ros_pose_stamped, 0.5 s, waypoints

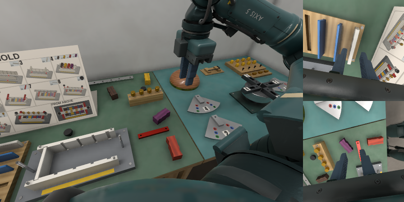R 327 -312 239, 0 0 -100, -96 27 0, 29. L 556 273 87, 0 -1 -100, 97 -26 0, 30. Base. Camera 99 -44 464, 61 -39 -69, -53 -85 0
right_pose: {position: {x: 0.3271, y: -0.3120, z: 0.2388}, orientation: {x: 0.606, y: -0.795, z: 0.001, w: 0.002}}
right_gripper: {position: 0.0285}
left_pose: {position: {x: 0.5562, y: 0.2726, z: 0.0866}, orientation: {x: 0.793, y: 0.609, z: -0.005, w: 0.004}}
left_gripper: {position: 0.0297}
base: {forward: 0.0000, left: 0.0000, turn_left: 0.000}

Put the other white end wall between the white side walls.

right_pose: {position: {x: 0.3273, y: -0.3118, z: 0.2388}, orientation: {x: 0.606, y: -0.795, z: 0.001, w: 0.002}}
left_pose: {position: {x: 0.5539, y: 0.2724, z: 0.0418}, orientation: {x: 0.793, y: 0.609, z: 0.001, w: -0.003}}
base: {forward: 0.0000, left: 0.0002, turn_left: 0.000}
